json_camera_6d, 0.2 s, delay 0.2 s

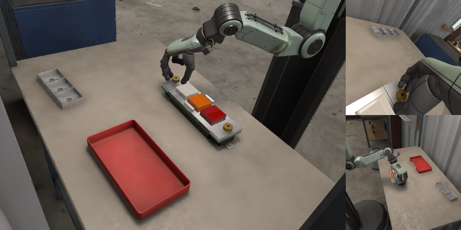R 13 -129 955, -10 75 65, -88 -38 29, 35, tips 19 29 149, 31 83 150, 8 83 150, -13 48 80. Base. Camera 597, 10 -75 -65
{"arm": {"position": [0.013, -0.129, 0.955], "rotation": [-0.464, 0.544, -0.699, -0.880, -0.375, 0.291], "gripper": 0.035, "thumb": [0.019, 0.029, 0.149], "index": [0.031, 0.083, 0.150], "middle": [0.008, 0.083, 0.150], "ring": [-0.013, 0.048, 0.080]}, "base": [0.000, 0.000, 0.000]}

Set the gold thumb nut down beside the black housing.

{"arm": {"position": [0.012, -0.129, 0.955], "rotation": [-0.462, 0.545, -0.700, -0.881, -0.374, 0.290], "gripper": 0.021, "thumb": [0.019, 0.037, 0.149], "index": [0.031, 0.075, 0.150], "middle": [0.008, 0.076, 0.150], "ring": [-0.013, 0.048, 0.080]}, "base": [0.000, 0.000, 0.000]}
